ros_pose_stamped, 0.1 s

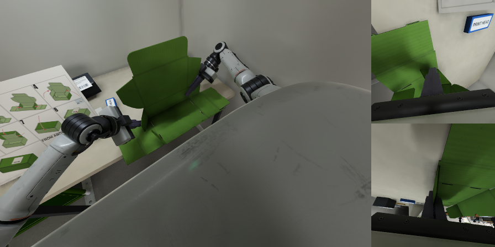R 525 -345 845, 3 78 -63, -100 4 0, 2. L 495 -57 845, 36 -49 -80, 90 -4 43, 0. Base. Head -37 57. Camera 126 -41 1312, 44 -33 -84, -60 -80 0
right_pose: {position: {x: 0.5246, y: -0.3454, z: 0.8447}, orientation: {x: -0.625, y: 0.649, z: 0.299, w: 0.313}}
right_gripper: {position: 0.0025}
left_pose: {position: {x: 0.4947, y: -0.0574, z: 0.8447}, orientation: {x: 0.723, y: 0.613, z: -0.021, w: 0.318}}
left_gripper: {position: 0.0000}
base: {forward: 0.0000, left: 0.0000, turn_left: 0.000}
head: {pan: -0.639, tilt: 0.992}

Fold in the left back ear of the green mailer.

right_pose: {position: {x: 0.5256, y: -0.3467, z: 0.8399}, orientation: {x: -0.620, y: 0.657, z: 0.296, w: 0.311}}
right_gripper: {position: 0.0009}
left_pose: {position: {x: 0.4746, y: -0.0962, z: 0.8437}, orientation: {x: 0.724, y: 0.613, z: -0.017, w: 0.317}}
base: {forward: 0.0000, left: 0.0001, turn_left: 0.000}
